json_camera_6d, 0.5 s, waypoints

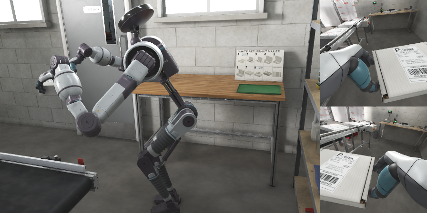R -685 -207 2143, -4 100 -9, -98 -2 19, 68, tips 14 16 152, 27 103 155, 6 105 154. L -706 -110 1871, 2 72 69, 100 -6 4, 70, tips 15 -14 152, 27 -105 155, 6 -105 154. Base. Camera 1519, -5 -94 -33
{"right": {"position": [-0.685, -0.207, 2.143], "rotation": [-0.185, -0.096, -0.978, -0.982, -0.024, 0.188], "gripper": 0.068, "thumb": [0.014, 0.016, 0.152], "index": [0.027, 0.103, 0.155], "middle": [0.006, 0.105, 0.154]}, "left": {"position": [-0.706, -0.110, 1.871], "rotation": [-0.066, -0.691, 0.720, 0.998, -0.059, 0.035], "gripper": 0.070, "thumb": [0.015, -0.014, 0.152], "index": [0.027, -0.105, 0.155], "middle": [0.006, -0.105, 0.154]}, "base": [0.000, 0.000, 0.000]}

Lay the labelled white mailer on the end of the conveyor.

{"right": {"position": [-0.684, -0.205, 2.137], "rotation": [-0.177, -0.105, -0.979, -0.983, -0.021, 0.180], "gripper": 0.073, "thumb": [0.021, 0.012, 0.153], "index": [0.030, 0.105, 0.155], "middle": [0.006, 0.106, 0.154]}, "left": {"position": [-0.704, -0.112, 1.875], "rotation": [-0.057, -0.696, 0.715, 0.998, -0.055, 0.026], "gripper": 0.073, "thumb": [0.021, -0.012, 0.153], "index": [0.030, -0.104, 0.154], "middle": [0.006, -0.104, 0.154]}, "base": [0.022, -0.027, 0.328]}
